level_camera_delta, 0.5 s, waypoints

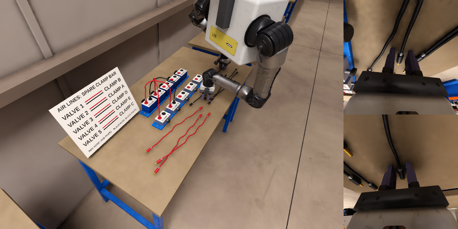R 437 871 1410, 6 100 7, -76 0 65, 26. L 246 871 1021, -2 99 -10, 97 0 -25, 26. Base. Camera 885, 1 71 70, 100 -1 0

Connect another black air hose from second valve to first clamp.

R500502500501501500474 L500501500500500500474 B500500500
